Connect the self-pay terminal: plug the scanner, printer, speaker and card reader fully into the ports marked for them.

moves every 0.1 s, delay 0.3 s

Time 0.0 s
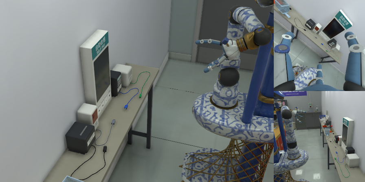C536 R578680559414549512508491599142t500418647i571541647m429541647e630658632

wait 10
R500498500t500506500i495497500m505497500
R500496500t500512500i490494500m510494500
Ri490494500m510494500
Rt500509499i491495499m509495499
Rt500506500i491495500m509495500
Rt500506500i490495500m510495500
R500499500t500506500i490494500m510494500
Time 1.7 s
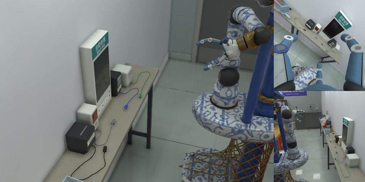C536 R578679559414549512509491599122t500430647i560534647m440534647e630658632

R500496500t500507500i490494500m510494500e500496500
R500488500t500507500i490494500m510494500e500488500
R500480501t500508500i490494500m510494500e500481500
R500475501t500508500i490494500m510494500e500478500
R500473500t500509500i490494500m510494500e500478499
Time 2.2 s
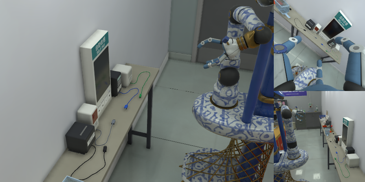C536 R578676559414549512508491599094t500440647i546526647m454526647e630656632

R500475500t500509500i489494500m511494500e500479499
R500479500t500509500i489494500m511494500e500479500
R500480500t500512500i490494500m510494500e500479500
R500482500t500512500i495497500m505497500e500479500
R500488500t500512500i496498500m504498500e500481501
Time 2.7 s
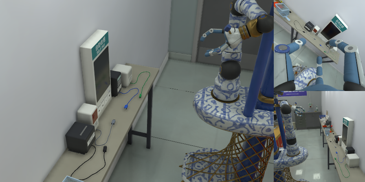C536 R578663559414549512509491599063t500453647i531518647m469518647e630644632

R500495500t500506499i498499499m502499499
Rt500506498i489494496m511494496
Rt500503500i499500500m501500500
Rt500503501
Rt500502501
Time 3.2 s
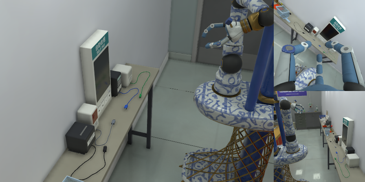C536 R578658559414549512508491599041t500468646i523513646m477513646e630637632

Rt500503499i497498499m503498499
Rt500502500i501500500m499500500e494500500
hold
Re489500499
hold
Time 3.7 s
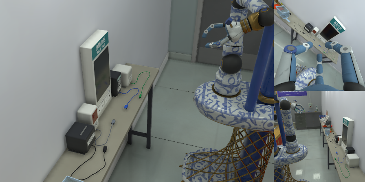C536 R578658559414549512509491599036t500472646i521513646m479513646e629637632

hold
hold
hold
hold
B501501500
B503508500
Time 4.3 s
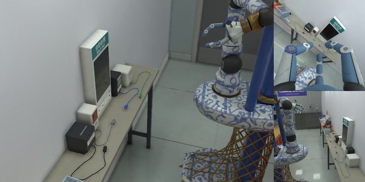C536 R578658559414549512509491599039t500472647i524514646m476514646e626637632

B508519499
B514531498
B519541498
B522549498
B525555497
B527558497
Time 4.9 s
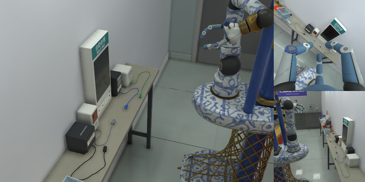C536 R572658551414549512509491599039t500472647i524514646m476514646e618637622

B527559497
B526558497
B524554497
B521548498
B517539498
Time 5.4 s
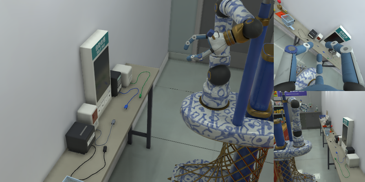C536 R550658526414549513510491599039t500472647i524514646m476514646e597637596

B513528499
B508516499
hold
hold
hold
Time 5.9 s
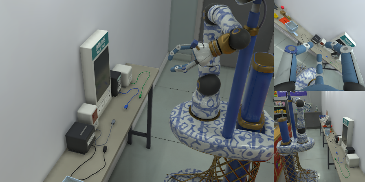C536 R535658508414549514511491599039t500472647i524514646m476514646e585637580

hold
hold
hold
hold
R499501500499501500500
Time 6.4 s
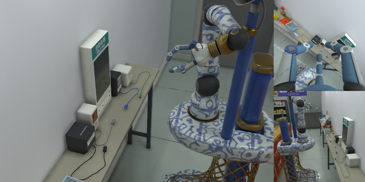C536 R535658508414549514511491599039t500472647i524514646m476514646e585637580

R496504498497504500500
R491508496494509500500
R484514494491514501500
R478521494487519502500
R470528496484524503500
R463534498481529504500
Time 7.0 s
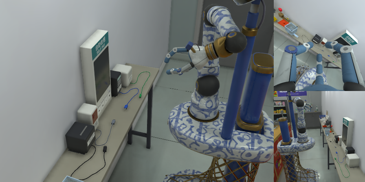C536 R532662507416550520523499597039t500472647i524514646m476514646e585636575

R456541502479533506500
R450549509477537508500
R445556519476541510500e476508458
R442561529477544512500e464511461
R440568541477548515500e454515465
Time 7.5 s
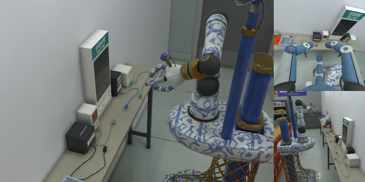C536 R511682508429555545568533566039t500472647i524514646m476514646e583637555

R445572550479550517500e449519473
R454571557481549518500e447522483
R462571564484549519500e445524493
R470569566487547519500e446525501
R480564565491545518500e450525509
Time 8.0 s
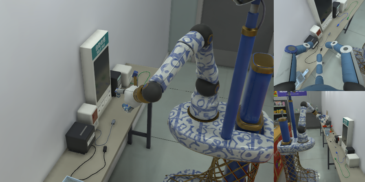C536 R483718531465563570573565479039t500472647i524514646m476514646e559646539

R489558561494541517500e456524514
R495551555496536515500e463522517
R500542546497530512500e470519518
R503532536498524509500e478515516
R503522525499517507500e485511512
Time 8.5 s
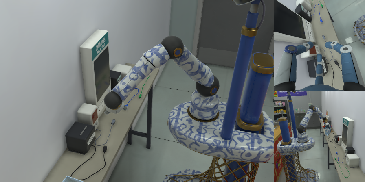C536 R475751564502569573512572432039t500472647i524514646m476514646e534659543

R502512514500509504500e492506507
R501504505
hold
hold
R500500499500500500500
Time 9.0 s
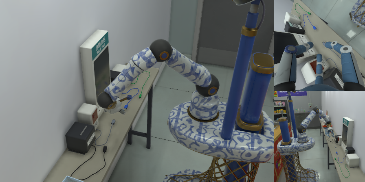C536 R476762576515571569486571431039t500472647i524514646m476514646e527664548

hold
R499505501
R496513504
R493524507
R491532508
R490537510
